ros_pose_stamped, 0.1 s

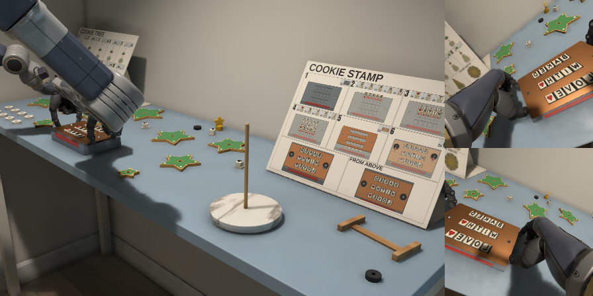R 446 88 44, 2 34 -94, 100 0 2, 31, tips 15 16 124, 15 80 126, 6 43 74, -10 40 66, -22 39 60. L 445 293 45, 2 -9 -100, -100 -1 -2, 32, tips 14 -15 125, 15 -80 126, 6 -44 74, -10 -40 66, -22 -39 60. Base. Camera -188 -1053 473, 65 68 -34, 72 -69 0
right_pose: {position: {x: 0.4462, y: 0.0879, z: 0.0437}, orientation: {x: -0.695, y: -0.698, z: -0.129, w: 0.113}}
right_gripper: {position: 0.0309}
right_thumb: {thumb_x: 0.0147, thumb_y: 0.0157, thumb_z: 0.1241}
right_index: {index_x: 0.0147, index_y: 0.0800, index_z: 0.1258}
right_middle: {middle_x: 0.0064, middle_y: 0.0432, middle_z: 0.0737}
right_ring: {ring_x: -0.0097, ring_y: 0.0401, ring_z: 0.0658}
right_little: {little_x: -0.0216, little_y: 0.0390, little_z: 0.0597}
left_pose: {position: {x: 0.4447, y: 0.2926, z: 0.0450}, orientation: {x: 0.708, y: -0.705, z: 0.039, w: 0.027}}
left_gripper: {position: 0.0322}
left_thumb: {thumb_x: 0.0144, thumb_y: -0.0147, thumb_z: 0.1247}
left_index: {index_x: 0.0146, index_y: -0.0799, index_z: 0.1260}
left_middle: {middle_x: 0.0061, middle_y: -0.0439, middle_z: 0.0740}
left_ring: {ring_x: -0.0097, ring_y: -0.0401, ring_z: 0.0657}
left_little: {little_x: -0.0215, little_y: -0.0389, little_z: 0.0597}
base: {forward: 0.0000, left: 0.0000, turn_left: 0.000}

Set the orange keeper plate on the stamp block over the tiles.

right_pose: {position: {x: 0.4450, y: 0.0924, z: 0.0421}, orientation: {x: -0.694, y: -0.698, z: -0.131, w: 0.115}}
right_gripper: {position: 0.0306}
right_thumb: {thumb_x: 0.0226, thumb_y: 0.0150, thumb_z: 0.1247}
right_index: {index_x: 0.0152, index_y: 0.0790, index_z: 0.1261}
right_middle: {middle_x: 0.0062, middle_y: 0.0433, middle_z: 0.0735}
right_ring: {ring_x: -0.0097, ring_y: 0.0402, ring_z: 0.0659}
right_little: {little_x: -0.0214, little_y: 0.0390, little_z: 0.0597}
left_pose: {position: {x: 0.4446, y: 0.2865, z: 0.0435}, orientation: {x: 0.707, y: -0.705, z: 0.044, w: 0.030}}
left_gripper: {position: 0.0310}
left_thumb: {thumb_x: 0.0219, thumb_y: -0.0152, thumb_z: 0.1249}
left_index: {index_x: 0.0158, index_y: -0.0785, index_z: 0.1261}
left_middle: {middle_x: 0.0060, middle_y: -0.0440, middle_z: 0.0740}
left_ring: {ring_x: -0.0098, ring_y: -0.0401, ring_z: 0.0653}
left_little: {little_x: -0.0213, little_y: -0.0388, little_z: 0.0598}
base: {forward: -0.0002, left: -0.0002, turn_left: 0.000}
